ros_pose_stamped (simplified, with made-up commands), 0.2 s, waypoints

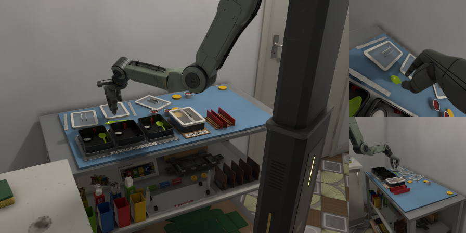R 701 26 911, 1 0 -100, 90 -43 0, 7, tips 19 38 149, 21 74 150, 8 53 90, -13 48 80. Base. Camera -414 986 1599, 55 -70 -45, -78 -62 1
pose: {position: {x: 0.7012, y: 0.0262, z: 0.9112}, orientation: {x: 0.847, y: 0.532, z: 0.002, w: 0.001}}
gripper: {position: 0.0069}
thumb: {thumb_x: 0.0194, thumb_y: 0.0376, thumb_z: 0.1491}
index: {index_x: 0.0210, index_y: 0.0744, index_z: 0.1503}
middle: {middle_x: 0.0080, middle_y: 0.0527, middle_z: 0.0895}
ring: {ring_x: -0.0133, ring_y: 0.0483, ring_z: 0.0796}
base: {forward: 0.0000, left: 0.0000, turn_left: 0.000}

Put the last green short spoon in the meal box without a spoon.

pose: {position: {x: 0.7055, y: 0.0154, z: 0.8961}, orientation: {x: 0.867, y: 0.499, z: 0.002, w: 0.001}}
gripper: {position: 0.0068}
thumb: {thumb_x: 0.0195, thumb_y: 0.0373, thumb_z: 0.1492}
index: {index_x: 0.0209, index_y: 0.0747, index_z: 0.1504}
middle: {middle_x: 0.0080, middle_y: 0.0526, middle_z: 0.0894}
ring: {ring_x: -0.0133, ring_y: 0.0483, ring_z: 0.0799}
